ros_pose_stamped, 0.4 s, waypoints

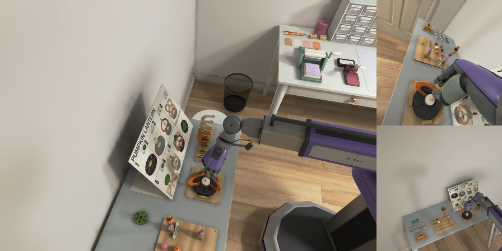R 656 -143 140, -2 2 -100, 69 73 0, 12, tips 15 34 122, 23 61 123, 6 62 123, -8 29 68, -17 31 60. Base. Camera 803 346 1070, -5 -62 -78, -100 7 1
pose: {position: {x: 0.6556, y: -0.1428, z: 0.1395}, orientation: {x: -0.369, y: -0.929, z: -0.005, w: 0.011}}
gripper: {position: 0.0124}
thumb: {thumb_x: 0.0147, thumb_y: 0.0340, thumb_z: 0.1221}
index: {index_x: 0.0231, index_y: 0.0613, index_z: 0.1226}
middle: {middle_x: 0.0064, middle_y: 0.0616, middle_z: 0.1228}
ring: {ring_x: -0.0076, ring_y: 0.0290, ring_z: 0.0679}
little: {little_x: -0.0172, little_y: 0.0309, little_z: 0.0600}
base: {forward: 0.0000, left: 0.0000, turn_left: 0.000}

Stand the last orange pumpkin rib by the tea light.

pose: {position: {x: 0.6620, y: -0.2300, z: 0.1746}, orientation: {x: -0.282, y: -0.959, z: -0.004, w: 0.008}}
gripper: {position: 0.0149}
thumb: {thumb_x: 0.0147, thumb_y: 0.0331, thumb_z: 0.1221}
index: {index_x: 0.0231, index_y: 0.0619, index_z: 0.1227}
middle: {middle_x: 0.0064, middle_y: 0.0621, middle_z: 0.1228}
ring: {ring_x: -0.0091, ring_y: 0.0314, ring_z: 0.0770}
little: {little_x: -0.0174, little_y: 0.0317, little_z: 0.0679}
